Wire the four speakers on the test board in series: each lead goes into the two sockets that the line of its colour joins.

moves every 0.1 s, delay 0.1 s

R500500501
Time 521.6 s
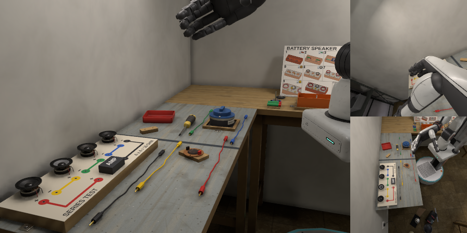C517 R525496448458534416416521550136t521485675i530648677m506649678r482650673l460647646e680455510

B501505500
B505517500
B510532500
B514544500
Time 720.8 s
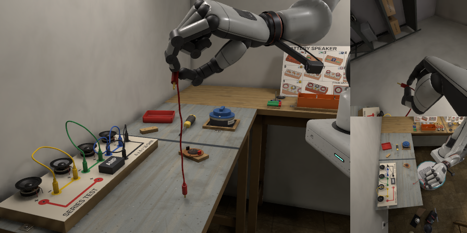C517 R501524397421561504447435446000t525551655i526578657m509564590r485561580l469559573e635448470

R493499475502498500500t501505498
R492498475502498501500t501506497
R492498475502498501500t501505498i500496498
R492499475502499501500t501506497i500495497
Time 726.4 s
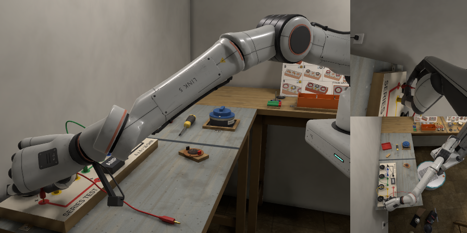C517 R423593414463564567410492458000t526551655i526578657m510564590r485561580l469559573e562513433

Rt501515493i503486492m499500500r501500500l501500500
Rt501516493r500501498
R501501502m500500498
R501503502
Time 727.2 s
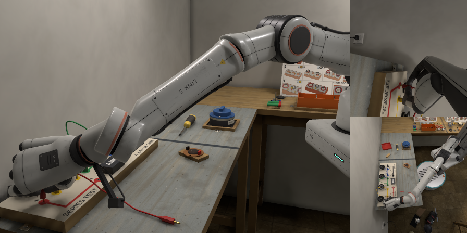C517 R423594414463564567410492458000t524552655i526579658m509563590r486561580l469559572e562514433

Rt506528484i506473481
Rt506531481i507471478
hold
hold
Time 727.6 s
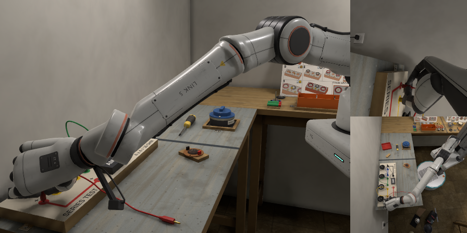C517 R423595414463564567410492458000t524552655i526579658m509563590r486561580l468559572e562514433

R501500501t503516492i503484491
R501498501t501500500i501500500
R501499502t500499500i500501500
R501500502t500498500i500502500
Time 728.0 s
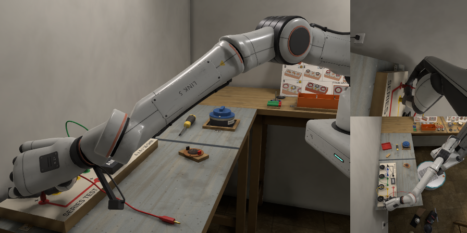C517 R423595414463564567410492458000t524552655i526579658m509563590r486561580l468559572e562514433

R500501503t500497500i500503500
Rt500497500i500503500
R500499503t500496500i499504500
R501499502t500498500i499504500m500500502r500499501l500499501
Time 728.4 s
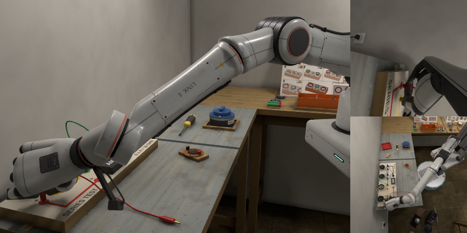C517 R423595415463564567410492458003t524549655i526582658m509563590r486561580l468559572e562515433

Rt500501500m500499508r500496504l501498505
Ri500501499m500498510r500497509
Ri500499499m500498510r500498509l501498508
Rm499500507r500500504
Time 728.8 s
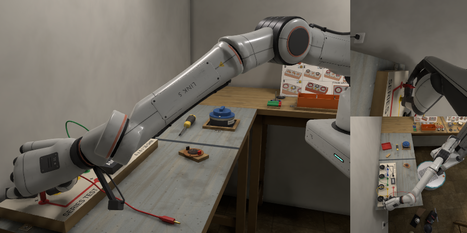C517 R423596415463564567410492458004t524549655i525585657m509562598r486557586l469557577e562514433

R501498501m499500503r500500503l500500504
Rm500500503r500500503l501500502
R502498501m500500503l501500503
Rm500501503r500500503
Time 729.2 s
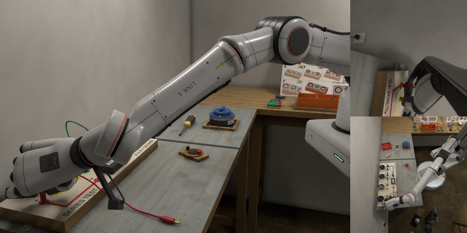C517 R423595415463564567410492458003t524549655i525585657m509561603r486557591l469556582e562514433

Rr500500502
hold
Rt500505500i501495500r500500501
hold
Ri501495500
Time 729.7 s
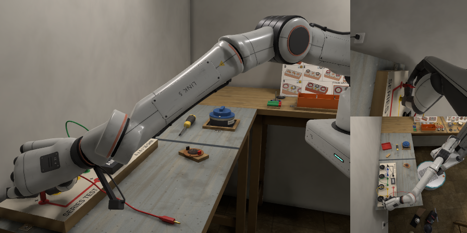C517 R423595415463564567410492458000t524551655i526583657m509562605r486557594l470556584e562514433

Rt501504497i501495497m500500499
Rt502515491i503484490m500500496r500500497l501500497
Rt504526484i505475483m500499495r500500496
Rt504528483i505473482m500500495r500500496l501501496
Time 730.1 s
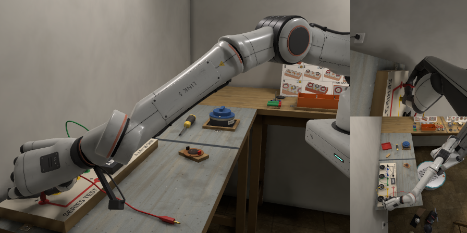C517 R423595415463564567410492458000t525553654i527580656m509562603r486557592l470556583e562514433

R501499501t504529483i505473482m500500495r500500496l501501496
Rm500500496r500500496
Rm500500496r500501496l500501497
R501501501m500500496r500501496l500501497
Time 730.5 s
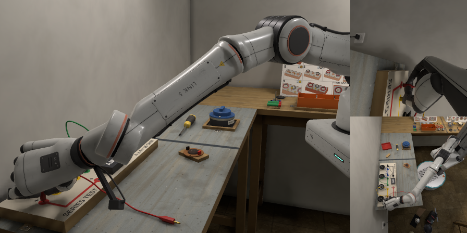C517 R423595415463564567410492458000t524554654i527580656m509562597r486557587l470557578e562514433

R501503502
R502505502m500500496r500501496l500501497
R502507503
R502508503t506528482m500501497r499501497l500501497
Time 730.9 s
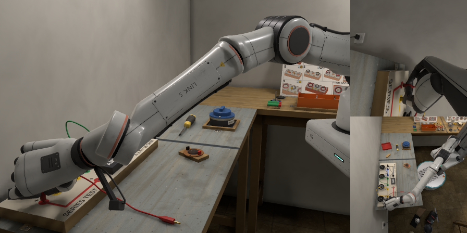C517 R423596415462564567410491458000t523554654i526580656m509562592r486558583l470558575e562514433

R502510503
R502511503i506472481m500502498r499502498
R502513503
R502513503
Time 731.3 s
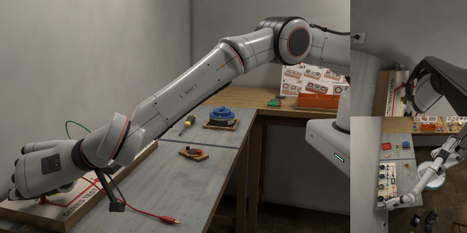C517 R423596415462564567410491458000t522554654i526580656m509563590r486560580l469559573e561515433

hold
R503512503
hold
hold
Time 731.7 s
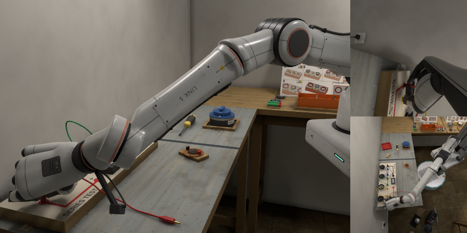C517 R423598415462564567410491458000t522554654i526580656m509564589r485560580l469559572e561515433

hold
R502505503
R501502502
R501500502
R501498501
R501497501
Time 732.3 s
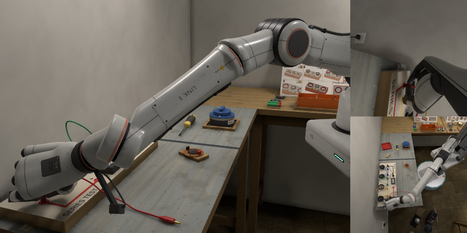C517 R423598415463564567410492458000t522554654i526580656m509564589r485560580l469559572e561515433

R501497501t506527484i506474483m500500499r500501499
Rt505523487i505477486m500501498r500502498l500501498
Rt504519490i504481489m500501497
Rt503516491i503484491m500501499l500501499
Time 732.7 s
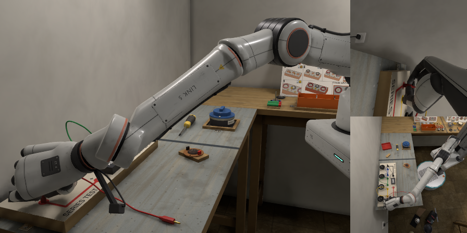C517 R423597415463564567410492458000t523554654i526580656m509564588r486561579l469559572e561515433

R501497502
Rt503512493i503487493m500500501l500500501
R501498502t501504498i501495498
Rt500499500i500501500m500500499l501500500
R501499501t499499500m500500499l501500500
Rt499498500i499502500
R503494498t500498500i500502500
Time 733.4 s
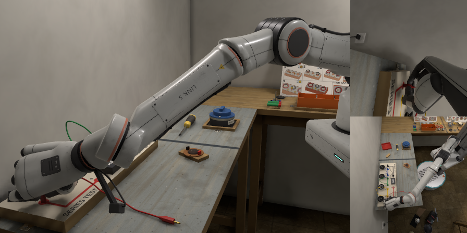C517 R423597415463564567410492458000t523552654i526582657m509565587r486562578l468560571e561515433

R505488494t500494500i499506500m500499504r500499502l500499502
R507483491500499503500t501492500i499508499m500499508r500498505l501497506
R507483491500499507500i499506500m500497513r500496510l501496509
R507481493500499510500m500497511r500498506l502496506
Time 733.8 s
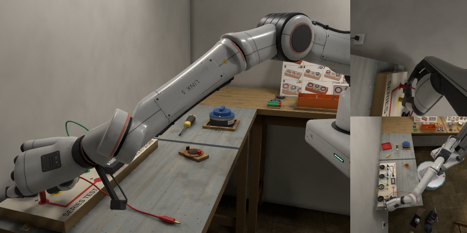C517 R425593413461563567410490457007t523547654i525587656m509564590r486561581l468559573e563512432

R507481495499498511500m500499509r500496506l501499506
R507481495498497511500m500499505r500498505l501500505
R507482495497496511500m500500503
R508484497497494511500m500500502
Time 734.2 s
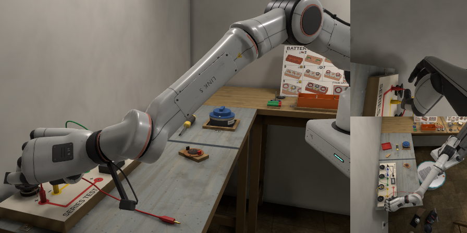C517 R427585410449557564414475455011t524543654i525590657m509561603r486556590l469556582e567503432

R509486499496493510500r500501502
R511489500495493508500r500501502
R513491501494492506500
R515493501493491505500
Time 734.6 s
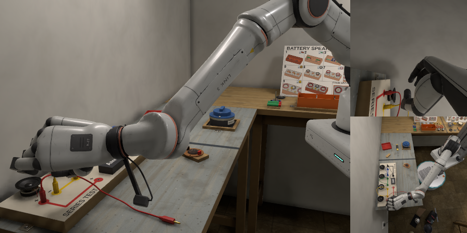C517 R430578408435553555424460449011t524543654i525590657m509561605r486557593l470556584e570494434

R516496503492490504500
R518498504492490502500
R519500505491490500500
R519501505490490499500
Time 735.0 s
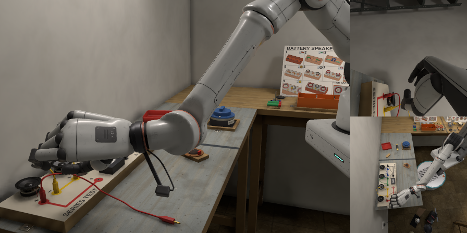C517 R437577407424553538435449443011t524543654i525590657m509561605r486557594l470556584e574485440

R520502506489489498500
R520502506488489497500
R519501506487490496500
R518502506487490495500
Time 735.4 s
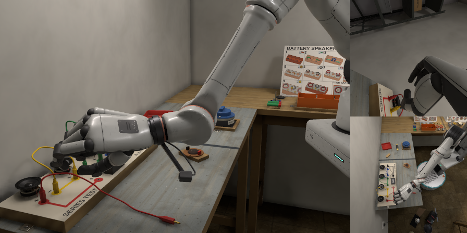C517 R445578407421560516444441441011t524543654i525590657m509561605r486557594l470556584e576479447

R518502506487489494500
R517501506487489493500
R518502506487490492500
R517502505488490491500
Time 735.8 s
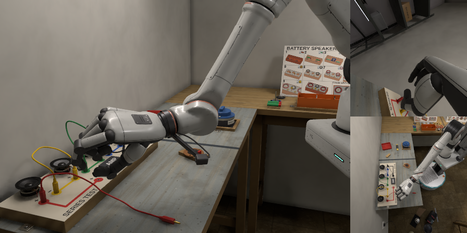C517 R454579408426567491448435444011t524543654i525590657m509561605r486557594l470556584e577475454

R517502505488490490500
R516502506488490489500
R516502506489490488500
R515502505490490487500
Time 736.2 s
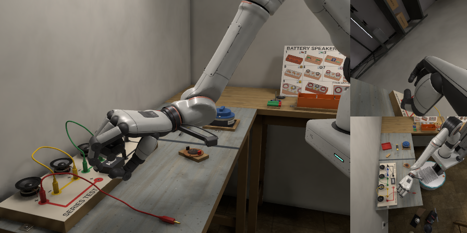C517 R462581408439573469446434448011t524543654i525590657m509561605r486557594l470556584e577473461

R515503504491490487500
R514504504492490486500
R513504504493490486500
R513505503495490485500
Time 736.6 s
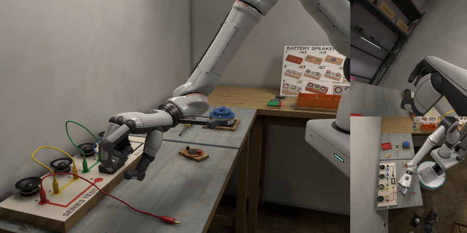C517 R470583409461578451441438448011t524543654i525590657m509561605r486557594l470556584e575474467

R513506502497490485500
R512506502498491485500
R511508501500491484500
R510509501502491484500
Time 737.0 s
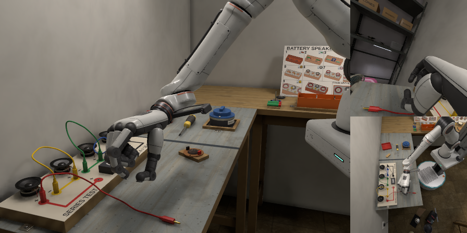C517 R477587409487582444436450441011t524543654i525590657m509561605r486557594l470556584e572477470

R510511501504491484500
R510511500506492485500
R510512499507493486500
R509511499509494487500
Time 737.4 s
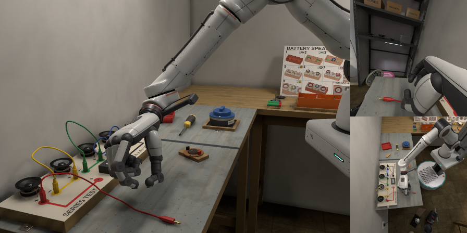C517 R482592409514585449435469431011t524543654i525590657m509561605r486557594l470556584e568482470

R508510499509495488500
R506506498507497492500
R505504499506498495500
R503501500
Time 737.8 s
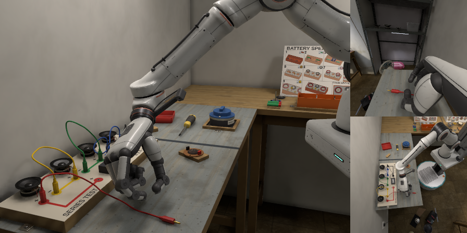C517 R487597409533586461437489423011t524543654i525590657m509561605r486557594l470556584e565486468

R501500500501500499500
R501499500500500500500
hold
hold
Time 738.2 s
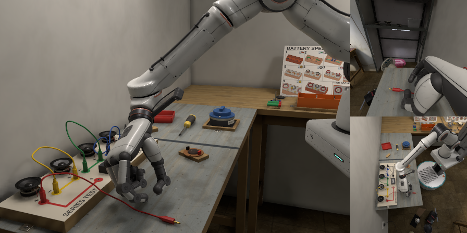C517 R487598409535586464437493422011t524543654i525590657m509561605r486557594l470556584e565487467

R505504496500499500500
R510509491500498500500
R514513487500498500500
R515514487500498500500
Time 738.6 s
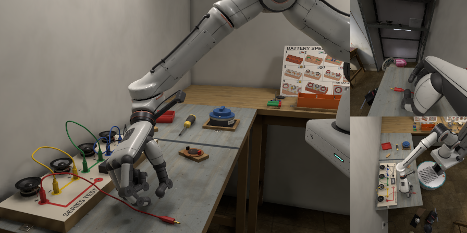C517 R489600407536586465439493421011t524543654i525590657m509561605r486557594l470556584e565487466

R512514490500498500500
R507512494
R503511498
R501510500
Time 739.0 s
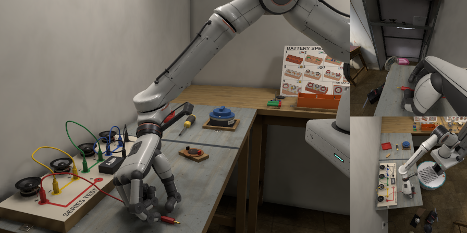C517 R494606403537586466441494420011t524543654i525590657m509561605r486557594l470556584e564488463

R501506501
hold
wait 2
Rt500504501i501495500
hold
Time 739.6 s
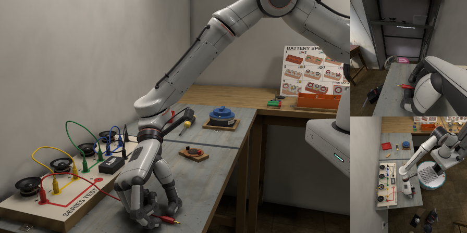C517 R494609403537586466440494420011t525544654i525590657m509561605r486557594l470556584e563490463

Ri501495500
Rt499502501i500495500
Rt499502500i500495500
Rt499502500i500495500
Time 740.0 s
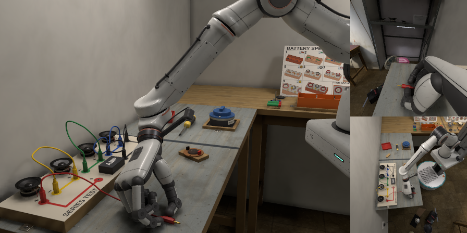C517 R494609403537586466440494420005t526547654i526585657m509561605r486557594l470556584e563490463

Rt499503500i501495500
Rt499503501i501495500
Rt499504501i501494500
Rt499500500i500498499
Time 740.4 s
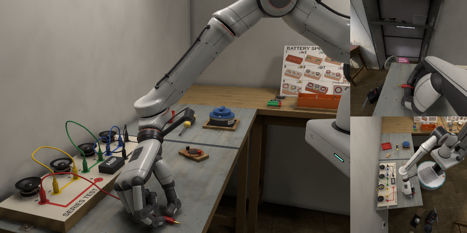C517 R494609403537586466440494420000t526549654i526579657m509561605r486557594l470556584e563490463

Rt499502498i500497497m500501497r500500497l500500498
R501501500m500500495r500500496l501500496
R501498500t499504499i501496498r500500496
R501494500m500500495r500500496l501501496
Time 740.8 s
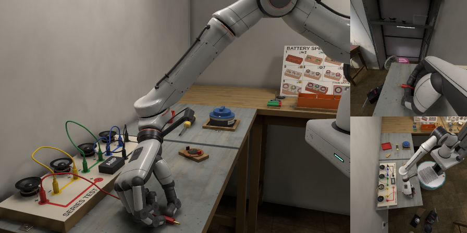C517 R494609403537586466440494420000t526549654i526578656m509562602r486557591l470556582e563490463

R501491501m500500496r500500496l501501497
R501490501t500503499i500498499m500500496r500501496l500501497
R500490501m500501497
R500489500m500501499r499502499
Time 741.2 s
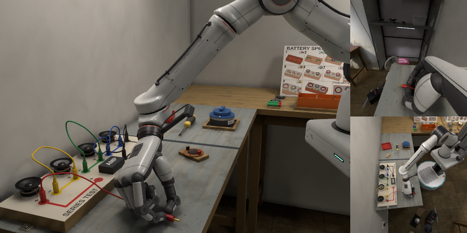C517 R494606402537586466440493420000t525550655i527577657m509562597r486557586l470557578e564488463

R501491500
hold
R501499501
hold
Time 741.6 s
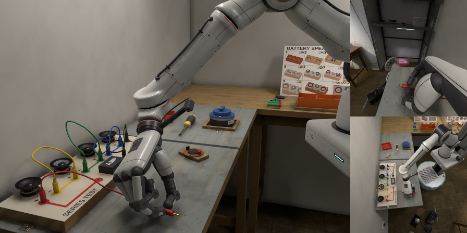C517 R494603402537586466440493420000t525550655i526577657m509563595r486559585l469557577e565486463

hold
R500497502497501502500t501504498i500497499
R500494504495502505500m500500498r500501498l500500499
R499491506493505508500t501505498i501496499m500500497r500501497l500501497
R499488506492507510500m500501496r500501496
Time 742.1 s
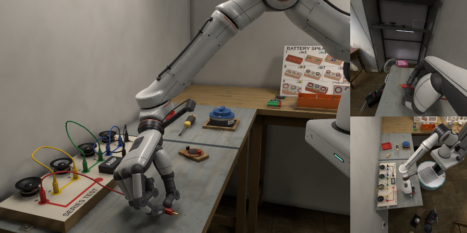C517 R494602403533586462440489421000t525550654i526578657m509563595r486559585l469557577e566486465

R499487507492508512500i501496498m500501497r500501497l501501497
R498486508493509513500t501506497i501495497m500501497r500501497
R498486507495510514500t501507497i501494497r500502498l500501498
R499486506497510515500t501508496i501493496
